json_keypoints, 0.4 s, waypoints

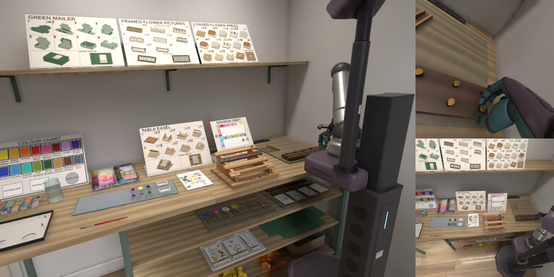R 445 -332 50, 0 0 -100, 94 -34 0, 15, tips 15 28 124, 24 59 125, 7 57 125, -10 40 66, -22 39 60. Base. Camera -626 992 580, 88 -38 -27, -40 -91 -4
{"arm": {"points": [445.3, -331.6, 169.7, 428.6, -325.8, 49.7, 461.7, -337.8, 49.7], "thumb": [15.0, 27.7, 124.2], "index": [23.6, 58.9, 125.3], "middle": [6.6, 57.0, 125.5], "ring": [-10.1, 40.1, 66.1], "little": [-21.7, 39.1, 59.8]}, "base": [0.0, 0.0, 0.000]}

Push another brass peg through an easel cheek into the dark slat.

{"arm": {"points": [445.6, -331.2, 169.6, 431.0, -326.1, 49.6, 459.9, -336.6, 49.6], "thumb": [15.2, 28.4, 124.3], "index": [23.7, 52.4, 125.4], "middle": [6.6, 54.6, 125.3], "little": [-21.5, 39.2, 59.9]}}
